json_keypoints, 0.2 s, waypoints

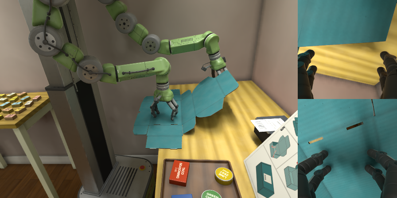R 373 5 20, 0 0 -100, -98 17 0, 77, tips 18 -45 146, 18 47 147, -18 45 147, -18 -44 147. L 662 280 92, 33 5 -94, -38 92 -8, 126, tips 19 74 147, 18 -74 146, -18 -74 147, -18 74 147. Base. Camera 565 -783 521, -29 85 -44, 96 27 -10
{"right": {"points": [373.6, 5.2, 140.0, 421.0, -3.3, 19.9, 325.5, 13.4, 20.1], "thumb": [18.4, -45.5, 146.3], "index": [18.4, 47.5, 146.8], "middle": [-18.4, 45.1, 146.7], "ring": [-18.4, -43.7, 147.2]}, "left": {"points": [622.4, 273.9, 205.5, 633.7, 347.2, 86.2, 689.5, 212.7, 98.3], "thumb": [18.5, 73.8, 146.9], "index": [18.4, -73.8, 146.3], "middle": [-18.4, -74.1, 146.5], "ring": [-18.4, 74.1, 146.5]}, "base": [0.0, 0.0, 0.000]}

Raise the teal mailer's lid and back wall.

{"right": {"points": [381.9, -65.8, 149.5, 429.3, -74.5, 29.7, 335.7, -58.1, 29.2], "thumb": [19.0, -44.6, 147.0], "index": [18.4, 45.5, 146.8], "middle": [-18.4, 45.9, 146.7], "ring": [-18.4, -44.7, 147.2]}, "left": {"points": [622.5, 273.4, 204.8, 634.7, 346.9, 85.7, 690.4, 212.4, 98.0], "thumb": [18.4, 74.0, 146.6], "index": [18.4, -73.8, 146.6]}}
